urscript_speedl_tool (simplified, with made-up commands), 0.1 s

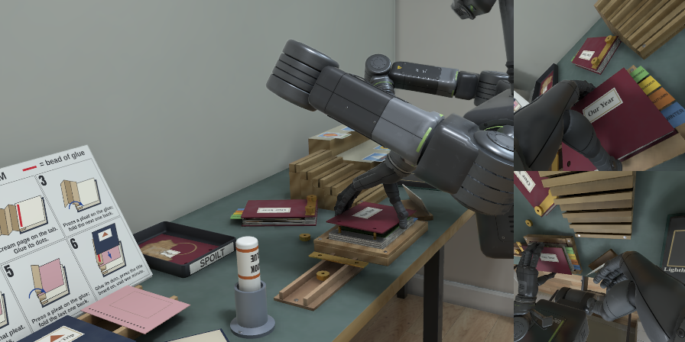R 312 314 1444, 15 12 -98, -14 99 10, 26, tips 16 26 125, 21 67 126, 4 67 125, -12 68 121, -27 69 110. L 216 448 1199, -7 100 0, 80 5 -60, 96, tips 15 21 118, 21 -116 119, 4 -111 123, -12 -114 118, -28 -103 102. Base. Camera 495, -2 26 96, 100 6 0

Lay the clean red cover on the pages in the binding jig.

right: speedl(in_tool([0.000, 0.000, 0.000, 0.00, 0.00, 0.00]), a=5)
right: rq_move(186)
right: set_thumb([0.000, 0.000, 0.000])
right: set_index([0.000, 0.000, 0.000])
right: set_middle([0.000, 0.000, 0.000])
right: set_ring([0.000, 0.000, 0.000])
right: set_little([0.000, 0.000, 0.000])
left: speedl(in_tool([0.001, 0.005, 0.009, -0.09, 0.18, 0.00]), a=5)
left: rq_move(0)
left: set_thumb([0.000, 0.000, 0.000])
left: set_index([0.000, 0.000, 0.000])
left: set_middle([0.000, 0.000, 0.000])
left: set_ring([0.000, 0.000, 0.000])
left: set_little([0.000, 0.000, 0.000])
set_base([0.000, 0.000, 0.00])
